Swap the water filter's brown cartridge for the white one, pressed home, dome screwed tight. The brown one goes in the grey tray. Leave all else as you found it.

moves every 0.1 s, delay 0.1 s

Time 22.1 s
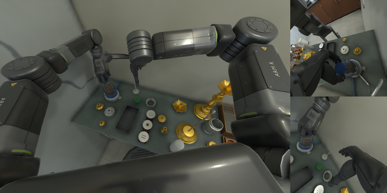C555 R489585339500600500484500599096t515488623i521606624m504606625r487607622l472604602e572535321 L433609360495597522478478595040t515483624i524428626m507428625r490459566l478461559e416552301 E492555

L501499499500490500500t501485498i499505499m500505499r500500497l501499498
L501499499500471500500t502482496i499509498m499508497
L502499500500451500500t502483497m499507498r500500497l501500497
L502499500500441500500t503482497i499510498m500508498r500500497l501500498e475504489
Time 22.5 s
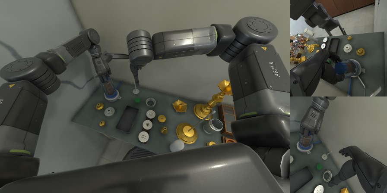C555 R489585339500600500484500599096t515488623i521606624m504606625r487607622l472604602e572535321 L433609361489598519452478585037t514480624i524428625m506428625r490459563l479460557e415553301 E492555

L502498500500438500500l500500498
L501498501500439500500m500508498r500500497l500500498
L500499501501438500500t505482496l500500498e464499479
L500499501501439500500r500499497l500499498
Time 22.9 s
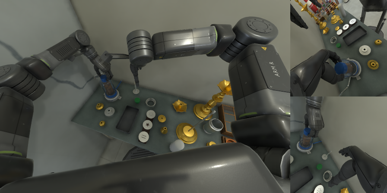C555 R489585339500600500484500599096t515488623i521606624m504606625r487607622l472604602e572534321 L434609361478597503404478517037t513480624i525428625m506428625r490460560l479460554e403554295 E492555

L499498500501440500500
L499498500500443500500t505483496r500499498l500499498
L499499500500447500500e483488485
L499499499500449500500
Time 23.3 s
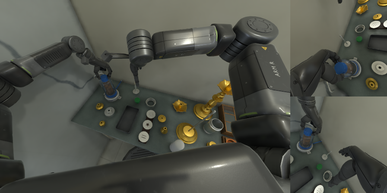C555 R489584339500600500484500599096t515488623i521606624m504606625r487607622l472604602e572534321 L434609361483598486423478440037t513480624i525428625m506428625r490459557l478459552e391552286 E492555

L499498498500449501500t506483497i498510498r500499499l500499499
L499498498500448501500
L499499498500448501500
L499499498500446501500e507499507
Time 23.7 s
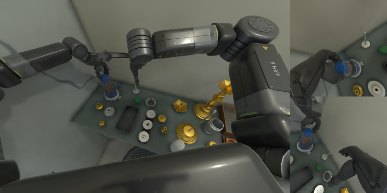C555 R489584339500600500484500599096t515488623i521606624m504606625r487607622l472604602e572534321 L433608361497598478484478404037t514479624i524427625m506428625r490458556l478458551e388546282 E492555

L499499497499444501500
L499499497499440501500
L500499497499439501500
L500499497499438501500e527499521
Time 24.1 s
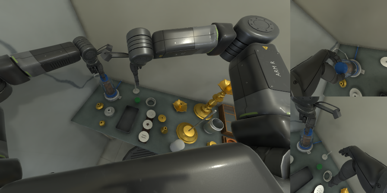C555 R489584339500600500484500599096t515488623i521606624m504606625r487607622l472604602e572534321 L433608361515597483560478423037t516479624i524427626m506428625r490458556l478458551e391546286 E492555

L501499496499438501500e530496521
L501498496499439501500e531496520
L501498496499438501500e530503518
L502498497499440500500e528509515
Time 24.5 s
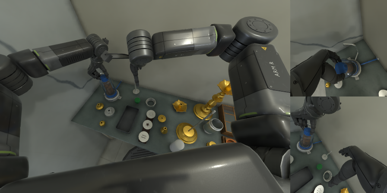C555 R489584339500600500484500599096t515488623i521606624m504606625r487607622l472604602e572534321 L433608361523597500597477498037t516480624i524427625m506428625r490458556l478458551e402545294 E492555

L502498497499459500500
L501499498499481500500t502483497r499499499
hold
hold
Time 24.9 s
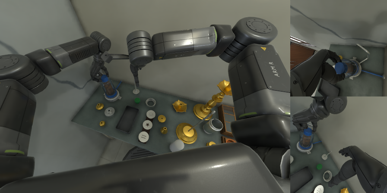C555 R489585339500600500484500599096t515488623i521606624m504606625r487607622l472604602e572535321 L433609361520597510587478544037t515480625i524427625m506429625r490457556l478458551e409548298 E492555

hold
hold
L501498499
L501498498
hold
L501498498
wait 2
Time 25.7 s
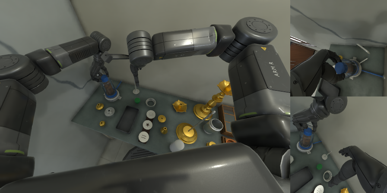C555 R489585339500600500484500599096t515488623i521606624m504606625r487607622l472604602e572535321 L433609360520597510587478544037t516480625i524427625m506429625r489457556l478458551e409548298 E492555

Lt501490498i499507499m500505499
L501498498500501500500t500498500i500501500m500501500
L501498499500505500500t500501500i500499500m500499500
L501498499501511500500t500501500i500499500m500498500
L500498500501530500500t500502500i500498500m500498500
L500499501500549500500t500503500i500498500m500498500e481491489
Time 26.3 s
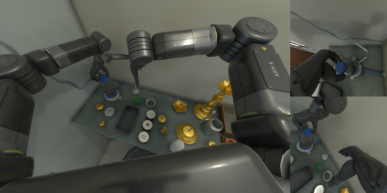C555 R489585339500600500484500599096t515488623i521606624m504606625r487607622l472604602e572535321 L433609360521597508592478532041t516482625i525425626m506427625r489457556l478458551e408548298 E492555

L500499502500560500500t499505500i499496500m500495500r500502502l501501502
L500499501500561500500t499503500m500495500r500501504l500501503
L501498501500561500500m500497500r501503504l500501503e474498482
L502499501500561500500r500501506l501502506
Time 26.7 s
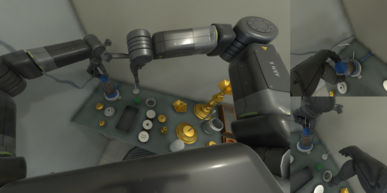C555 R489584339500600500484500599096t515488623i521606624m504606625r487607622l472604602e572534321 L433608361520597489585477453050t515486625i524421626m506421626r490458559l478459553e399545292 E492555

L503499501500562500500r500501503e478501482
L503499500500562500500r500500502l500500503
L503498499501558500500r500500502l500500502
L502499499501554499500e490507492
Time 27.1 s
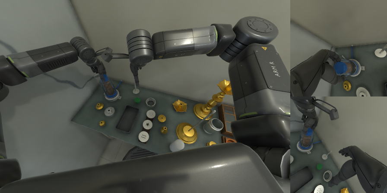C555 R489584339500600500484500599096t515488623i521606624m504606625r487607622l472604602e572534321 L434608361503597478517477404050t515486625i524421626m506421626r490460563l478460558e390545285 E492555

L502500499500552500500i500501500r500500502
L502499499500552500500r500500502
L503500498500553500500
L503499497500553500500
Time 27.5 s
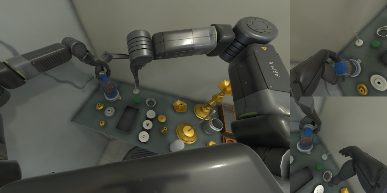C555 R489585339500600500484500599096t515488623i521606624m504606625r487607622l472604602e572535322 L434608361488597481446477419050t515486625i524421626m506421626r490460566l478461559e388549283 E492555

L502498497500554500500e516507514
L502499497500557500500
L502498497501560500500
L502499496501561500500
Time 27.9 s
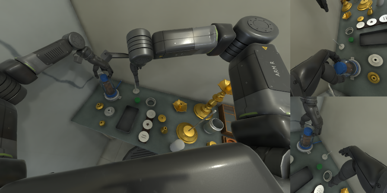C555 R489584339500600500484500599096t515488623i521606624m504606625r487607622l472604602e572534321 L434607361478597495404478482050t515486625i524422626m506421626r490460566l478461559e394552288 E492555

L500499496501561500500e535498523
L500499497500562501500e538495521
L499498497500562501500
L499501497500562501500
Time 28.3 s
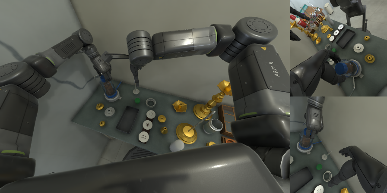C555 R489585339500600500484500599096t515488623i521606624m504606625r487607622l472604602e572534321 L434608361483597515425478563050t515486625i524422626m506421626r490460566l478461559e407553297 E492555

L498497498500558500500e524493509
L499498498500537501500
L499498499500514501500
hold
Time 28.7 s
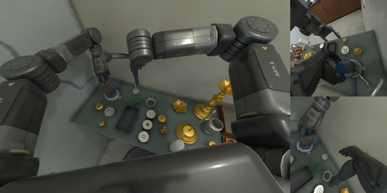C555 R489584339500600500484500599096t515488623i521606624m504606625r487607622l472604602e572534321 L434608360496598522480478595050t515486625i524422626m506421626r490460566l478461559e415551301 E492555

hold
hold
hold
Lt500495500i500506500m500505500
hold
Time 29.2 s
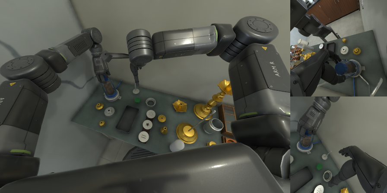C555 R489584339500600500484500599096t515488623i521606624m504606625r487607622l472604602e572534321 L434608360495598522480478595049t515486625i524422626m506421626r490460566l478461559e416551301 E492555

L500499498500499500500t500495500i500506500m500505500
Lt500500499i500506500m500505500
L500499498500499500500i500507500m500505500
L501499498501498500500i500501500m500506500
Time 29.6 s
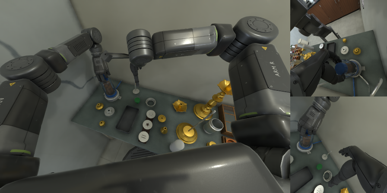C555 R489584339500600500484500599096t515488623i521606624m504606625r487607622l472604602e572534321 L433608360495598521479478595040t515484625i524429626m506428626r490460566l478461559e416551301 E492555

L501499499501495500500t500495500i500504499m500501499
L500499500500490500500t501487499i499506498m500503498r500500498l501500498
L501499500500471500500t502481497i499509497m500506497r500500497
L503499500501451500500t503481496i499510497m500509497r500500497l501500497
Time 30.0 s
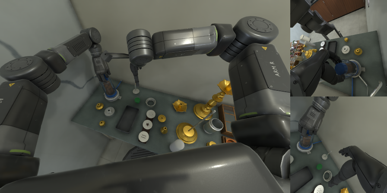C555 R489584339500600500484500599096t515488623i521606624m504606625r487607622l472604602e572534321 L433608360492597521468478592038t513482624i524430626m506429625r490460565l479461558e415552301 E492555

L503498501501440500500t503483497r500500497e474502489
L502498501500438499500i498510498r500500497l500500498
L501498501500439499500t504483497r500500497l500500498
L500498501500438500500m499508498r500500497l500499498
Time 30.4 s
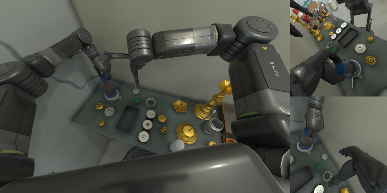C555 R489584339500600500484500599096t515488623i521606624m504606625r487607622l472604602e572534321 L434608361479597508410478537037t513482624i524431625m507429625r490460561l479461555e406553297 E492555

L500498501501439500500e468498479
L499498501501441500500r500499497l500499498
L498498501501443500500e478489483
L498499500500445500500
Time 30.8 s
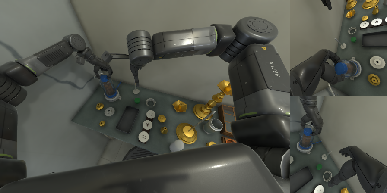C555 R489585339500600500484500599096t515488623i521606624m504606625r487607622l472604602e572535321 L434608361480597490413478456037t514482624i524430626m506429625r490460558l479459553e393554288 E492555

L498499499500447500500t505483497r500499499l500499498
L498499499500448501500
Re500502500 L498499498500448501500e499486499
L498499497500447501500m500509497r499498499e502494503
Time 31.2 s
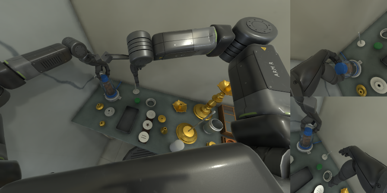C555 R489585339500600500484500599096t515488623i521606624m504606625r487607622l472604602e572535321 L434608362493598479468478408037t514481624i524430626m506429625r490459557l478458551e388549283 E492555

L498499497500446501500
L498499497499443501500
L498499496499441501500
L499499496499439501500
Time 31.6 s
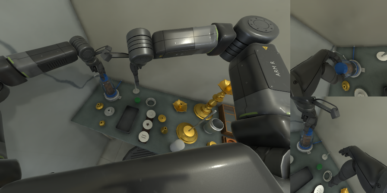C555 R489584338500600500484500599096t515488623i521606624m504606625r487607622l472604602e572534321 L433607361511597481543478413037t515481624i524429626m506429625r490457556l478458551e390546285 E492555

L500499495499438501500e526500520
L500499495499438501500e530497521
L501499495499438501500e530500520
L502499495499438500500e530503519
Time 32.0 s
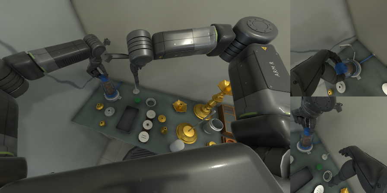C555 R489585339500600500484500599096t515488623i521606624m504606625r487607622l472604602e572535321 L433608361522597496595477478037t516481624i524430626m506429625r490457556l478458551e399547292 E492555

L502499495499441500500
L502499496499461500500
L502499497499483500500
hold
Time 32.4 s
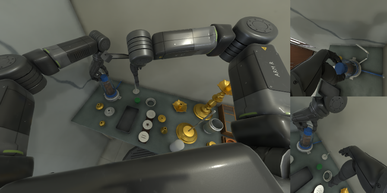C555 R489585339500600500484500599096t515488623i521606624m504606625r487607622l472604602e572534321 L433608360520597511587477543037t516481624i524430626m506429625r490457556l478458551e408548298 E492555

Lt501484497i498512497
Lt500487497i499509498m500507498
L501499499500501500500t500495499i499503499m500502499
L501499499500502500500t501500500i500499500m500499500
L501499499500505500500t500501500i500498500m500499500
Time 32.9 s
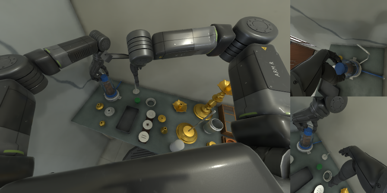C555 R489585339500600500484500599096t515488623i521606624m504606625r487607622l472604602e572534321 L433608361520597510587478544038t516482624i524429626m507429625r490457556l478458551e409548298 E492555

L501499499500510500500t500501500i500498500m500498500
L500499500500526500500t499502500i500498500m500498500
L500499502500544500500t499505500i500495500m500494500r500500501l500500501
L500499502500554500500t499503500i499493500r500502504l500502504e478493487
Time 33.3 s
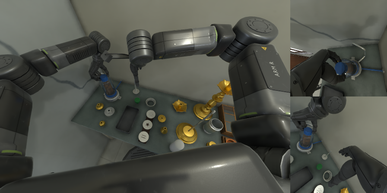C555 R489585339500600500484500599096t515488623i521606624m504606625r487607622l472604602e572534321 L433608361522597504596478519044t517484624i524425626m507426625r490457556l478458551e407548297 E492555

L500499501500556500500t499500500i499495500r500501503l500501503
L501498501500556500500i500499500r500502506l501502505
L502499501500556500500r500500504l501500503e478498484
L502499501500557500500r500500504l500500503
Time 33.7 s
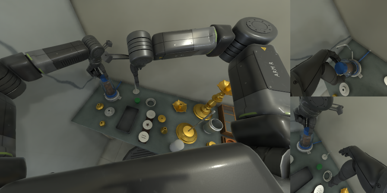C555 R489585339500600500484500599096t515488623i521606624m504606625r487607622l472604602e572535321 L433608361519597487579477444050t516486624i524420626m507422625r490459562l478460556e397547291 E492555

L502498500501556500500r500500502l500500502
Re500501500 L503499499501556500500r500500502e484503486
L503499500500555500500l501500501
L502499499500554500500t499500500r500500501l501500501
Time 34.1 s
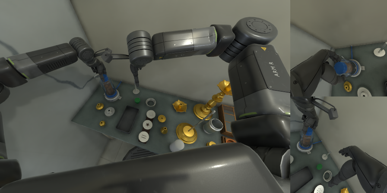C555 R489585339500600500484500599096t515488623i521606624m504606625r487607622l472604602e572535322 L433608361503597478513478403049t516485624i524421626m507421625r490459565l478460558e389547285 E492555

L503499499500553500500r500501501
L503499498501552500500
L503499498501551500500
L502499498500552500500e513508512
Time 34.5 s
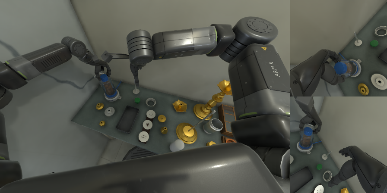C555 R489585339500600500484500599096t515488623i521606624m504606625r487607622l472604602e572535321 L434608361487597482443478421049t515485624i524421626m507421625r490460566l479460559e388551283 E492555

L502499497500554501500
L502498497501557500500
L502500496500557500500
L501499496500557500500e531499523
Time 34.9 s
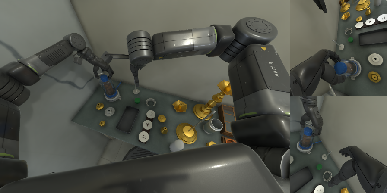C555 R489585339500600500484500599096t515488623i521606624m504606625r487607622l472604602e572535321 L434608361478598497404478485049t515486624i524421626m507421625r490460566l479460559e394554289 E492555

L501499496500556501500
L500498497501557501500
L499498497500557501500
L498499497500556501500
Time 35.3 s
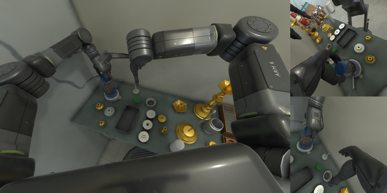C555 R489584339500600500484500599096t515488623i521606624m504606625r487607622l472604602e572534321 L434608361483597514423478560049t515486624i524421626m507421625r490460566l479460559e406553297 E492555

L498499498500556501500e525494510
L498499498500544501500
L499499499500522500500
L500500498500506500500
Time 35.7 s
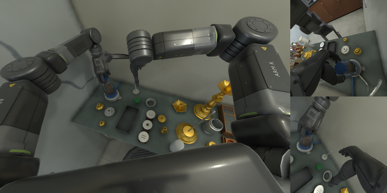C555 R489585339500600500484500599096t515488623i521606624m504606625r487607622l472604602e572534321 L433608360495597522479477595049t515485624i524421626m507421625r490460566l479460559e415552301 E492555

hold
hold
Lt500495500i500505500m500505500
L501499499500499500500
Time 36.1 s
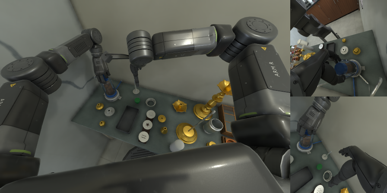C555 R489585339500600500484500599096t515488623i521606624m504606625r487607622l472604602e572535321 L433608360496597522480477595049t515485624i524421626m507422625r490460566l479460559e416552301 E492555

Lt500495500i500506500m500505500
L501499499500499500500t500501500i500506500m500504500
L500499498500498500500i500506500m500504501
Lt500499500i499502499m499500500
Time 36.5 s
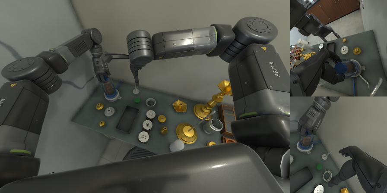C555 R489585339500600500484500599096t515488623i521606624m504606625r487607622l472604602e572535321 L433608360495597522479478595041t515483625i524428626m507428625r490460566l479460559e416552301 E492555

L500499499501496500500t501492499i499504499m500502499
L501499500501490500500t501484497i499506498m500504498r500500497l500500498
L502498500500470500500t502481496i499509498m500507497
L502498500500451500500r500500497l501500497e485502494
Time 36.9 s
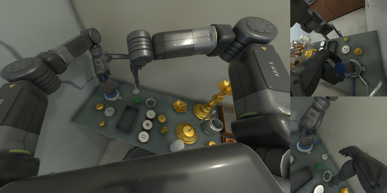C555 R489585339500600500484500599096t515488623i521606624m504606625r487607622l472604602e572535321 L433608361493597522468477592038t514481624i524429625m507428625r490460564l479460558e415553301 E492555

L502498500500441500500t503483497i499511498m499509498r500500497
L502497500501438500500t503488499i499508499m500506499l501499498
L501497501501438500500t504487498i499509499m500507499r500500497l500500498e465503480
L500498501501439500500t504484497i498509498m500507498l500500498
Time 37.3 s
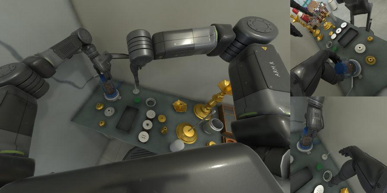C555 R489584339500600500484500599096t515488623i521606624m504606625r487607622l472604602e572534321 L434608361479597509410477537037t513481624i524429626m506429625r490460561l479460555e406554296 E492555

L500498501501439500500t504482496i498510497m499508497r500499497l500500498e468495479
L499498501501441500500l500499498
L499497501501442500500i499510498r500499498l500499498
L498497500501445500500t505483497r500499498
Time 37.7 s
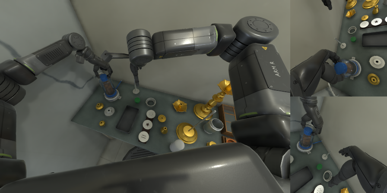C555 R489584339500600500484500599096t515488623i521606624m504606625r487607622l472604602e572534321 L434607361479597489413477456037t513480624i524428625m506428625r490459558l478459552e393552288 E492555

L498497500501447500500
L498497500500448500500e493486493
L499497499500448501500i498512498m500509498r500498499l500499499
Re500500500 L499497498500447501500e503495503
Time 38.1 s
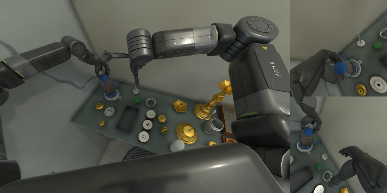C555 R489584339500600500484500599096t515488623i521606624m504606625r487607622l472604602e572534321 L433607361493597478468477408037t515480624i524428626m506428625r490458556l478459551e388549283 E492555

L499497498500447501500
L498497498500444501500
L498497497500440501500
L499497497500439501500
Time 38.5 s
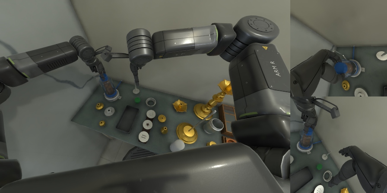C555 R489584339500600500484500599096t515488623i521606624m504606625r487607622l472604602e572534321 L433607361511597480543477413037t516480624i524427626m506428625r490457556l478458550e390547285 E492555

L500497497499438501500t501484497i499513497m500509497e526498521
L500497496499438500500e530495520
L500497496499439500500e528498519
L501497496499439500500e528505516
